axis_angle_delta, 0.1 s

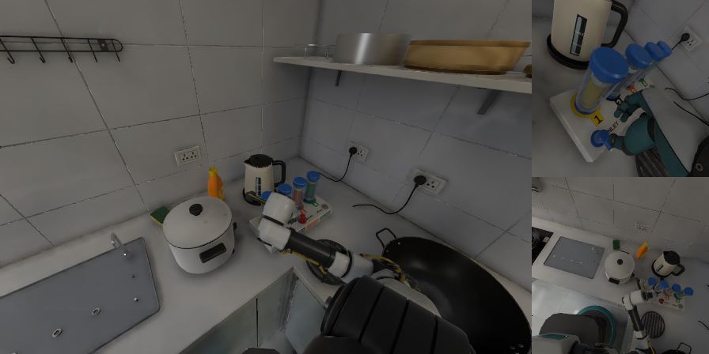R 353 -444 917, 8 3 -100, 28 -96 0, 28, tips 15 25 125, 24 68 125, 6 68 125, -10 41 66, -21 39 59. Base. Head -45 34. Camera 70 -68 1466, 57 -59 -58, -71 -71 2

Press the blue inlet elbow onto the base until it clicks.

position: 1.3 -0.8 0.4; rotation: -0.53 -0.85 0.03 0.1; gripper: 2.8; thumb: 0.0 0.0 0.0; index: 0.0 0.0 0.0; middle: 0.0 0.0 0.0; ring: 0.0 0.0 0.0; little: 0.0 0.0 0.0
base: 0.0 0.0 0.0
head: 0.1 0.0
